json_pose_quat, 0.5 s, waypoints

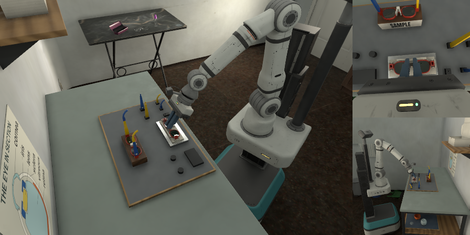R 465 -238 62, 50 -22 -84, -40 -92 0, 9. Base. Camera 987 247 741, -57 -48 -67, -65 76 0
{"arm": {"position": [0.465, -0.238, 0.062], "rotation": [0.059, 0.939, -0.194, 0.278], "gripper": 0.009}, "base": [0.000, 0.000, 0.000]}

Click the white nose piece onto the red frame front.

{"arm": {"position": [0.465, -0.238, 0.054], "gripper": 0.000}}
